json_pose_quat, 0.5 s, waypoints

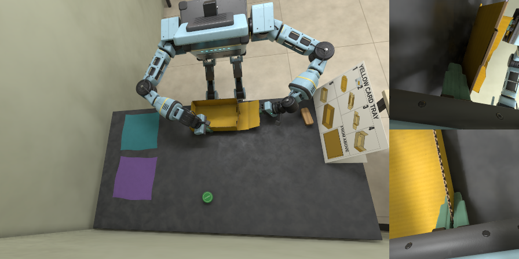R 558 -69 827, 2 49 -87, 100 -5 -1, 2. L 475 181 834, -4 -88 -47, -3 -47 88, 0. Base. Camera 1021 102 2036, -36 -20 -91, -2 98 -21
{"right": {"position": [0.558, -0.069, 0.827], "rotation": [0.176, -0.703, -0.666, -0.179], "gripper": 0.002}, "left": {"position": [0.475, 0.181, 0.834], "rotation": [0.513, 0.858, -0.021, -0.009], "gripper": 0.000}, "base": [0.000, 0.000, 0.000]}

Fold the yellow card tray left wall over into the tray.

{"right": {"position": [0.558, -0.067, 0.813], "rotation": [0.152, -0.707, -0.672, -0.161], "gripper": 0.000}, "left": {"position": [0.475, 0.177, 0.836]}}
